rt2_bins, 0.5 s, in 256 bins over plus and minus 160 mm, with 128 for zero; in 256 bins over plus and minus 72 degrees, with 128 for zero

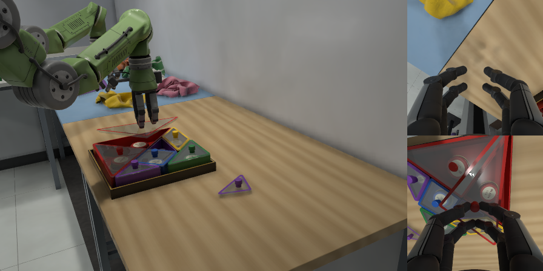R 429 35 115, 0 -1 -100, 12 99 -1, 11, tips 18 -14 146, 18 14 146, -18 5 143, -18 -5 143. L 411 454 135, 0 0 -100, 63 -78 0, 30, tips 18 23 146, 18 -23 146, -18 -23 147, -18 23 147. Base. Camera 143 -914 444, 41 84 -36, 89 -45 -5

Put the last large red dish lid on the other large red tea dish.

0 129 154 105 128 128 136 255 128 128 128 128 128 128 128 128 128 128 128 128 128 128 128 128 128 128 194 128 128 128 128 128 128 128 128 128 128 128 128 128 128 128
